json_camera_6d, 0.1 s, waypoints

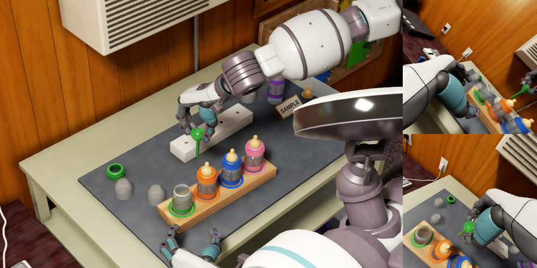R -11 -7 1605, -2 75 66, -78 -42 46, 31, tips 22 30 153, 30 81 155, 6 81 155. L -19 241 1516, 3 -47 88, 100 3 -2, 69, tips 21 -13 154, 30 -102 154, 6 -103 155. Base. Camera 1269, 1 -76 -66
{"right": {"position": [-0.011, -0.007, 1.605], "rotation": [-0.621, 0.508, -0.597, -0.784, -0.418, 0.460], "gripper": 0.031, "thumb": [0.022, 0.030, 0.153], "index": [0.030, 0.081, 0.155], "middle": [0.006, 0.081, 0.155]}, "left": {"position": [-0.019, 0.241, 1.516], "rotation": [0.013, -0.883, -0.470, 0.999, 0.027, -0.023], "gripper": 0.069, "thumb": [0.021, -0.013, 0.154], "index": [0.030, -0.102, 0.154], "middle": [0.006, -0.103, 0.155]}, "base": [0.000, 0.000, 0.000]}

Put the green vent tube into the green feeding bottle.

{"right": {"position": [-0.041, 0.036, 1.547], "rotation": [-0.539, 0.547, -0.641, -0.842, -0.364, 0.398], "gripper": 0.017, "thumb": [0.022, 0.035, 0.152], "index": [0.029, 0.079, 0.154], "middle": [0.006, 0.079, 0.154]}, "left": {"position": [-0.019, 0.240, 1.516], "rotation": [0.009, -0.883, -0.469, 0.999, 0.025, -0.027], "gripper": 0.069, "thumb": [0.021, -0.013, 0.154], "index": [0.030, -0.103, 0.154], "middle": [0.006, -0.103, 0.154]}, "base": [0.000, 0.000, 0.000]}
